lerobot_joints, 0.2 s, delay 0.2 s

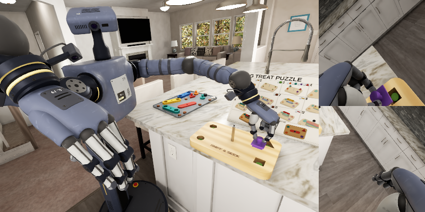R joints 45 124 -29 122 112 -58 14, 366 -440 1232, 0 0 -100, 100 0 0, 96, tips 15 -12 123, 21 106 124, 4 106 125, -13 107 122, -28 104 102. L joints 92 8 -97 58 80 -51 25, 696 -37 1048, -1 0 -100, -86 50 1, 5, tips 16 -33 124, 16 -61 125, 6 -45 63, -10 -43 56, -22 -41 51. Torso joints 758. Base. Camera 540 -584 1409, -35 85 -40, 94 34 -9
{"right_j1.pos": 45.1, "right_j2.pos": 124.3, "right_j3.pos": -29.2, "right_j4.pos": 122.5, "right_j5.pos": 112.4, "right_j6.pos": -57.8, "right_j7.pos": 14.5, "right_grip.pos": 100, "right_thumb_x.pos": 14.9, "right_thumb_y.pos": -12.0, "right_thumb_z.pos": 123.1, "right_index_x.pos": 21.1, "right_index_y.pos": 105.6, "right_index_z.pos": 124.2, "right_middle_x.pos": 3.9, "right_middle_y.pos": 106.3, "right_middle_z.pos": 125.3, "right_ring_x.pos": -12.5, "right_ring_y.pos": 106.7, "right_ring_z.pos": 121.6, "right_little_x.pos": -28.2, "right_little_y.pos": 104.4, "right_little_z.pos": 102.2, "left_j1.pos": 91.8, "left_j2.pos": 8.1, "left_j3.pos": -96.6, "left_j4.pos": 58.0, "left_j5.pos": 80.5, "left_j6.pos": -51.3, "left_j7.pos": 25.0, "left_grip.pos": 6, "left_thumb_x.pos": 15.8, "left_thumb_y.pos": -32.7, "left_thumb_z.pos": 124.1, "left_index_x.pos": 16.0, "left_index_y.pos": -61.3, "left_index_z.pos": 125.4, "left_middle_x.pos": 6.4, "left_middle_y.pos": -44.7, "left_middle_z.pos": 63.2, "left_ring_x.pos": -10.0, "left_ring_y.pos": -42.8, "left_ring_z.pos": 55.9, "left_little_x.pos": -21.9, "left_little_y.pos": -41.4, "left_little_z.pos": 51.0, "t1.pos": 758.1, "forward.pos": 0.0, "left.pos": 0.0, "turn_left.pos": 0.0}

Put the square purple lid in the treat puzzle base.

{"right_j1.pos": 45.2, "right_j2.pos": 124.3, "right_j3.pos": -29.5, "right_j4.pos": 122.6, "right_j5.pos": 112.3, "right_j6.pos": -57.7, "right_j7.pos": 14.4, "right_grip.pos": 100, "right_thumb_x.pos": 14.9, "right_thumb_y.pos": -12.0, "right_thumb_z.pos": 123.1, "right_index_x.pos": 21.1, "right_index_y.pos": 105.6, "right_index_z.pos": 124.3, "right_middle_x.pos": 3.9, "right_middle_y.pos": 106.3, "right_middle_z.pos": 125.3, "right_ring_x.pos": -12.6, "right_ring_y.pos": 106.7, "right_ring_z.pos": 121.6, "right_little_x.pos": -28.2, "right_little_y.pos": 104.3, "right_little_z.pos": 102.2, "left_j1.pos": 87.3, "left_j2.pos": 3.6, "left_j3.pos": -97.5, "left_j4.pos": 51.3, "left_j5.pos": 78.5, "left_j6.pos": -47.4, "left_j7.pos": 23.9, "left_grip.pos": 0, "left_thumb_x.pos": 17.2, "left_thumb_y.pos": -49.7, "left_thumb_z.pos": 118.6, "left_index_x.pos": 18.3, "left_index_y.pos": -45.5, "left_index_z.pos": 119.6, "left_middle_x.pos": 6.4, "left_middle_y.pos": -44.2, "left_middle_z.pos": 63.8, "left_ring_x.pos": -10.1, "left_ring_y.pos": -43.0, "left_ring_z.pos": 55.8, "left_little_x.pos": -21.3, "left_little_y.pos": -41.0, "left_little_z.pos": 51.2, "t1.pos": 759.4, "forward.pos": -0.1, "left.pos": 0.0, "turn_left.pos": 0.0}
